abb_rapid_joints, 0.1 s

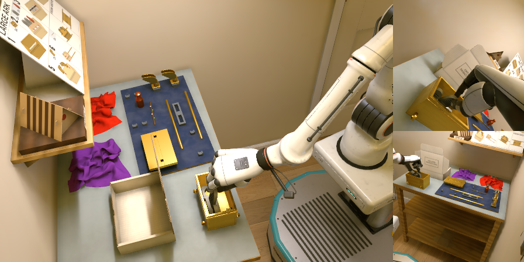R joints -5 1 137 -120 35 105, 604 -69 113, 26 -36 -90, 92 -21 34, 0, tips 22 52 177, 23 81 178, 9 64 89, -14 61 80, -31 59 72. Torso joints 459. Camera 885 507 1136, -25 -61 -76, -89 44 -6
MoveAbsJ [-5.0,0.5,136.5,-119.6,35.3,104.7], vmax, fine, tool0;
g_MoveTo 0.0;
Set_thumb [22.1,52.3,176.8];
Set_index [23.0,80.9,178.4];
Set_middle [9.2,63.8,89.2];
Set_ring [-14.1,61.1,79.7];
Set_little [-31.0,59.1,72.4];
Set_torso [458.5];

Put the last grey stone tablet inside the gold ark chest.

MoveAbsJ [-4.9,0.7,136.6,-120.1,35.3,105.0], vmax, fine, tool0;
Set_thumb [23.6,60.3,174.7];
Set_index [23.9,73.7,176.3];
Set_middle [9.2,63.2,89.5];
Set_ring [-14.5,60.7,79.8];
Set_little [-30.3,58.6,72.8];
